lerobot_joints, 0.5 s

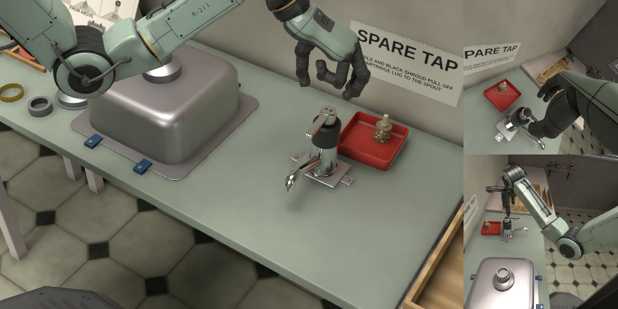R joints 38 22 98 -20 -88 29, 533 -425 228, 1 0 -100, 30 -95 1, 63, tips 19 15 149, 30 97 150, 8 97 150, -14 49 79. Torso joints 743. Camera -339 -881 974, 57 45 -69, 61 -79 -1
{"j1.pos": 38.2, "j2.pos": 22.5, "j3.pos": 97.9, "j4.pos": -19.9, "j5.pos": -88.2, "j6.pos": 29.3, "grip.pos": 55, "thumb_x.pos": 18.9, "thumb_y.pos": 14.7, "thumb_z.pos": 148.6, "index_x.pos": 30.5, "index_y.pos": 97.0, "index_z.pos": 149.8, "middle_x.pos": 7.9, "middle_y.pos": 97.0, "middle_z.pos": 149.9, "ring_x.pos": -13.7, "ring_y.pos": 48.5, "ring_z.pos": 78.7, "t1.pos": 743.5}

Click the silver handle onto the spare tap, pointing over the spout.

{"j1.pos": 38.3, "j2.pos": 22.9, "j3.pos": 101.3, "j4.pos": -19.8, "j5.pos": -92.2, "j6.pos": 27.8, "grip.pos": 58, "thumb_x.pos": 19.1, "thumb_y.pos": 12.8, "thumb_z.pos": 148.2, "index_x.pos": 30.6, "index_y.pos": 98.7, "index_z.pos": 149.6, "middle_x.pos": 7.9, "middle_y.pos": 99.1, "middle_z.pos": 149.5, "ring_x.pos": -13.7, "ring_y.pos": 48.7, "ring_z.pos": 79.0, "t1.pos": 743.4}
